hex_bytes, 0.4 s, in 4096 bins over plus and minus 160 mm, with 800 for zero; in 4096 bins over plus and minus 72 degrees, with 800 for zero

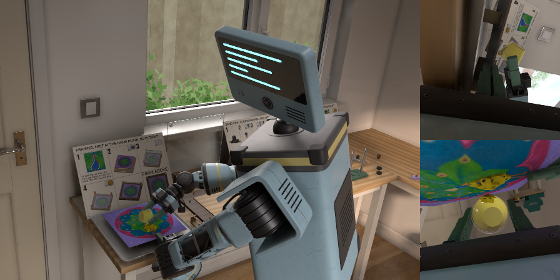R -174 968 1511, -68 48 -56, 63 0 -77, 59. L -119 1014 1451, -56 0 83, 0 -100 0, 2. Base. Camera 1051, 3 38 92, 100 -8 0

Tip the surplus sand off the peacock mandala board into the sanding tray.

80F7BE7E87FF7DC7FB7A9800800800800800800FFF800800800
